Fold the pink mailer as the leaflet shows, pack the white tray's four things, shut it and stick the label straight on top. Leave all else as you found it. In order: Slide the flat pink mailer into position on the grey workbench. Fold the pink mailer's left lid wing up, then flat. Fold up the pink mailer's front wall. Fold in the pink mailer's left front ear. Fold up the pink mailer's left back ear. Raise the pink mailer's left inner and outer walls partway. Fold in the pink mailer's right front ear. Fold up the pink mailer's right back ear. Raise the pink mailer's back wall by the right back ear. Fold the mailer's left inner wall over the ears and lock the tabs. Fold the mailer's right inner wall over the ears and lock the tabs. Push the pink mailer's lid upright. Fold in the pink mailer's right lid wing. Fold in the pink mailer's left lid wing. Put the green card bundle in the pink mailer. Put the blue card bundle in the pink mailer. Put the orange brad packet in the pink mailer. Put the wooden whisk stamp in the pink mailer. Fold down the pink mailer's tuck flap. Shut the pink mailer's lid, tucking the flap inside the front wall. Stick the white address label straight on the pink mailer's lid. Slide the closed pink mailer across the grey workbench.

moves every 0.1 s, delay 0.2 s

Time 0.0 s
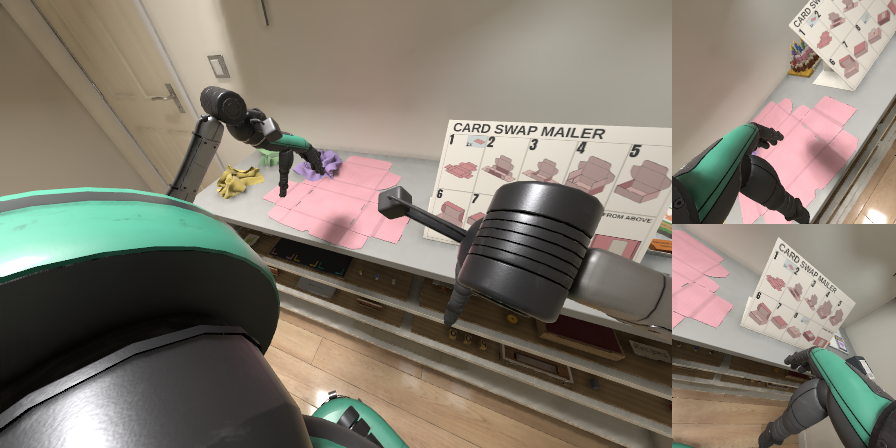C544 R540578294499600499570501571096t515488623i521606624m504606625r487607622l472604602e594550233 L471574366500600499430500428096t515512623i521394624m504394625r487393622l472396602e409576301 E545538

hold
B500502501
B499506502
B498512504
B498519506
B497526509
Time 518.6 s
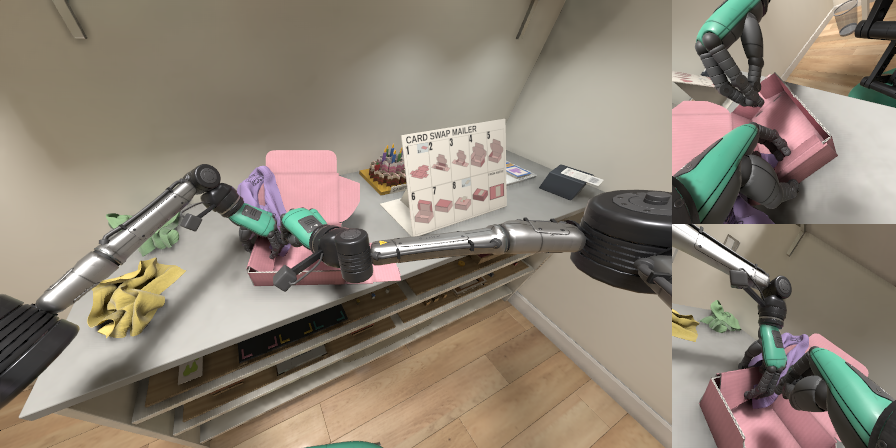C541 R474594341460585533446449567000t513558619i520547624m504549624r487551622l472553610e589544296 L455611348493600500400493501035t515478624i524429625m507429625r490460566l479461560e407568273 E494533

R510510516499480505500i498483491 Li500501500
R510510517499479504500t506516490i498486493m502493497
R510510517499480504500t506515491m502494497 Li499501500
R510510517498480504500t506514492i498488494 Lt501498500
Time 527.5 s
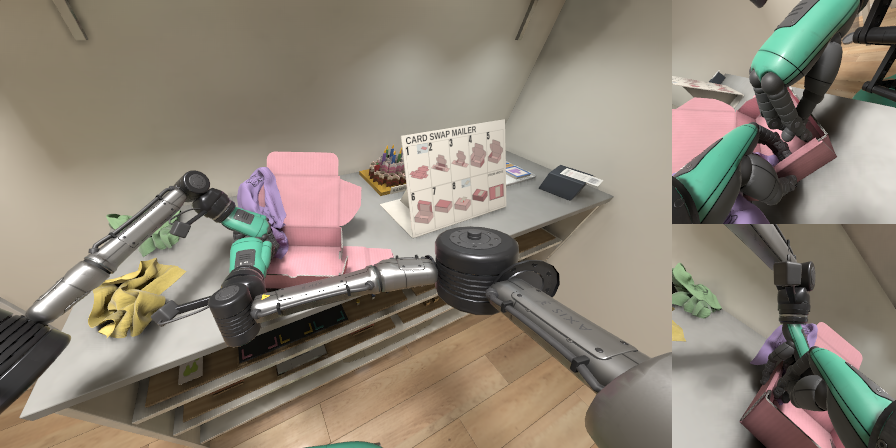C541 R453603332489587549481450585000t514566613i521544623m505541620r487551622l472553610e547562300 L452613347501600501400501502022t515472624i524435625m511434626r490457556l478458551e405570271 E494533

Rt505512492i498485492
R500496500t504509494i498488493m500501501r500502500l500502500
R503488500t503489505i499503500m499513504r500510501l499510501e503493503
R508481499t501465511i501525504m498531507r500521501l499519501e508489505
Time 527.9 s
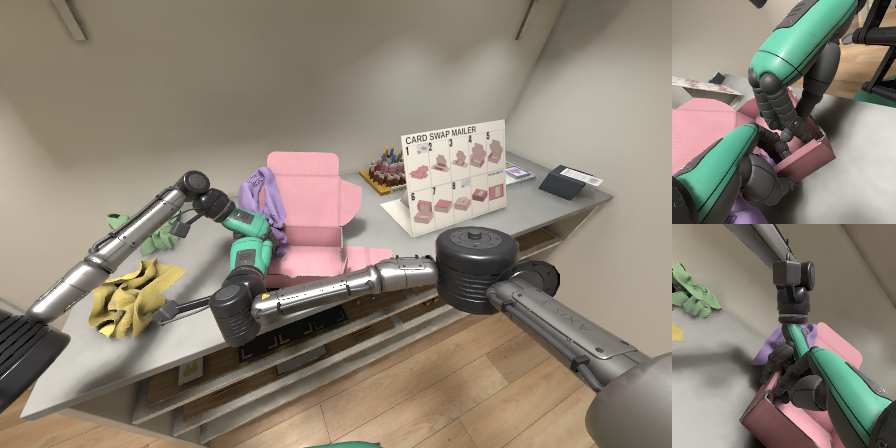C541 R453603332489587549481450585000t513567613i521544623m505541620r487551622l472553610e547562300 L453612346501600501400501502021t513472624i523436625m499435625r490457556l478458551e405570271 E494533

R515478496t499451512i502529504m498536507r500523500l500518500
R523478493t498451512i502531504m499534508l501512499
R528478491i501530505m498534510l501509499
R528480491m499533511l501506499
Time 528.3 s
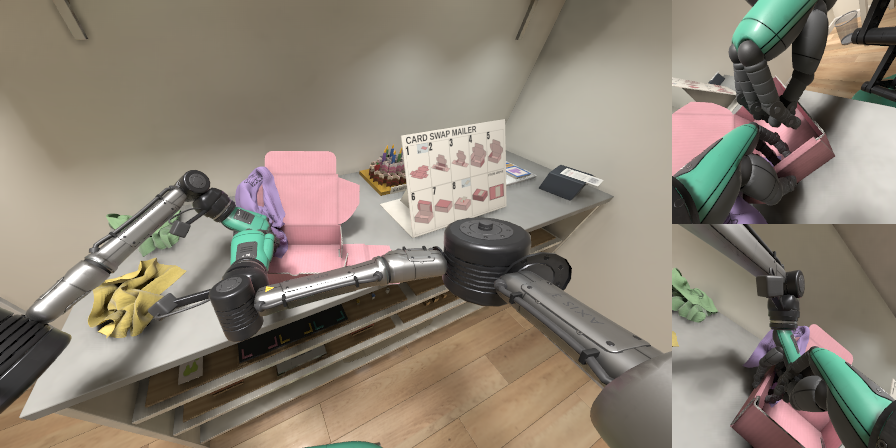C541 R457595331489587549481450584000t514566610i521545620m505542614r487573622l472572610e553558302 L453612346501600501400501503021t514472624i523436625m498436625r490457556l478458551e405570271 E494533

R524483492t498454514m498532511e521491501
R516488495t497453515m498533512e514492501
R507495498m499533513l500501500
hold
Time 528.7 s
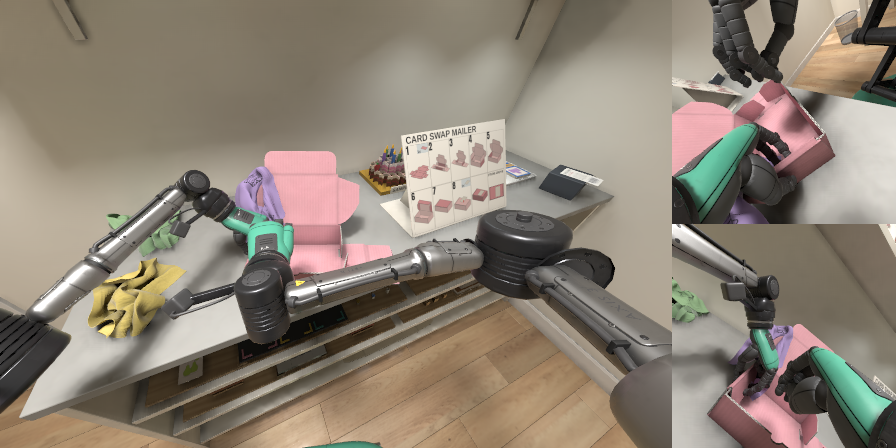C541 R467587327489587549481450584000t515565609i521544617m505542611r487577622l473579609e562554302 L453612346501600501400501502021t515472624i523436625m499436625r490457556l478458551e405570271 E494533

R500500500t498456514m498529512
Rm499529512
hold
L500501500499500504500t505459482i498519493m506520491l500501501
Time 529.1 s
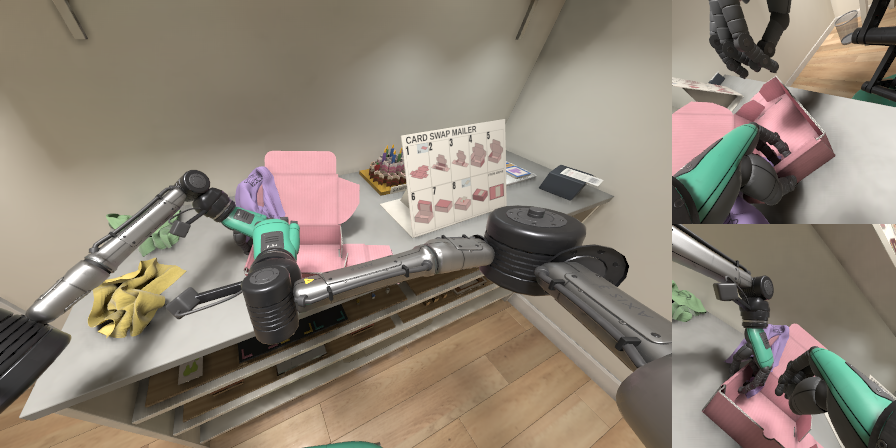C541 R469587327489587549481450585000t514562611i521546618m503556619r487577622l473580609e563554302 L453612346501600501400501502021t515472624i523436625m499436625r490457556l478458551e405570271 E494533

Rt502482503i499509501m501507501 L501499500500500510500t503475492i499509497m506512495r500502503l501502503
Rt502492501 L502497501500500515500t500497499i499497500m505499499r500503507l501502506
Rm500502500 L502495501500500517500t498506500i500492500m503492500r500502508
L502494501500501517500t498506499i500491500m502491500
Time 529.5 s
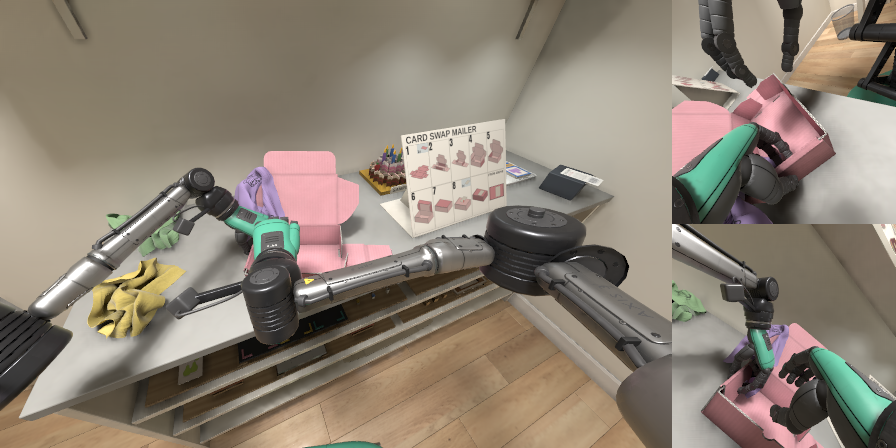C541 R469587327489587548481450585044t514518625i521576626m504577625r487577622l473580609e563554302 L453612346490599501401490503024t517474625i524435625m504435625r490459560l478460554e406568272 E494533

L503494501501501517500t498506499i500493500m502493500r500501503l500500502e506486512
L502495502501500514500t499503500m502497500r500500502
L500497501500500508500t500501500i499498500m501500500l500500502
Lt501499500i500501500m500502500
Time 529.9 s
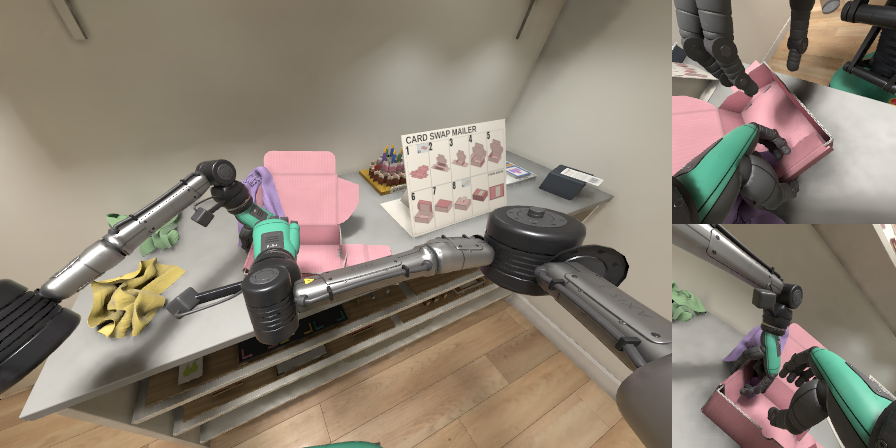C541 R469587327489587549481450585045t515516625i521577626m504577625r487577622l473580609e563554302 L452610347468595502405468503040t514480624i524425625m506425625r490460565l478460558e408563277 E494533

Li500502500l501500501
Lt501494500m500502500l501501500
L500501500t501492499i500502500m500503499r500500498l501500499
L501504500t501491499i500503500m500504499l500500498
